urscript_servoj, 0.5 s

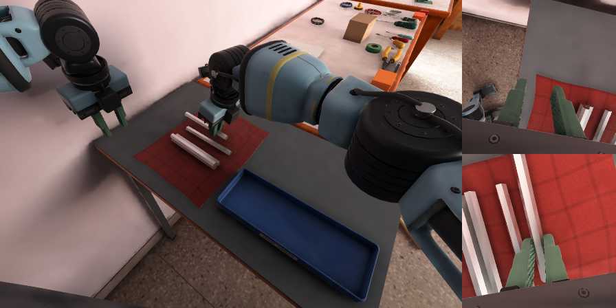R joints 121 -12 -100 39 -80 67 -8, 637 117 29, 13 24 -96, 85 -52 -1, 13. L joints 137 54 -104 102 91 -90 -73, 533 326 110, 6 12 -99, 87 -50 -1, 31. Torso joints 340. Base. Head 8 50. Camera 212 11 441, 64 9 -77, 14 -99 0
servoj([2.1031, -0.2149, -1.7530, 0.6818, -1.3898, 1.1686, -0.1452]) # right
rq_move(224) # right
servoj([2.3926, 0.9461, -1.8100, 1.7841, 1.5938, -1.5640, -1.2732]) # left
rq_move(183) # left
set_torso([0.340])
set_base([0.000, 0.000, 0.0000])
set_head([0.1427, 0.8736])

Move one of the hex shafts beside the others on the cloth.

servoj([2.1031, -0.1779, -1.7783, 0.8424, -1.4249, 1.1161, -0.0154]) # right
rq_move(239) # right
